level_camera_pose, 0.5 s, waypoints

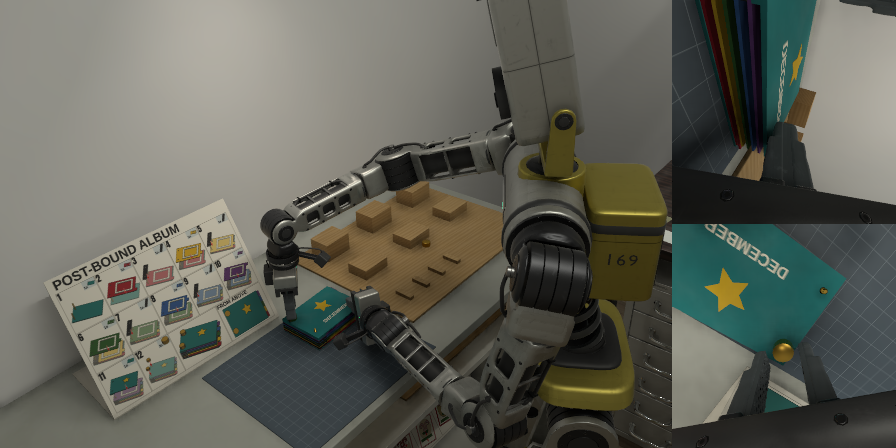R -173 906 1172, 0 100 0, 7 0 -100, 30. L -40 926 1206, -37 28 89, -11 -96 26, 0. Base. Camera 973, -4 51 86, 100 8 0
R457727543500600500507500400030 L490732551463528589489404526000 B500500500

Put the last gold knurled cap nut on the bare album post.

R461725547500600500550500414038 L490732551463529588489404527000
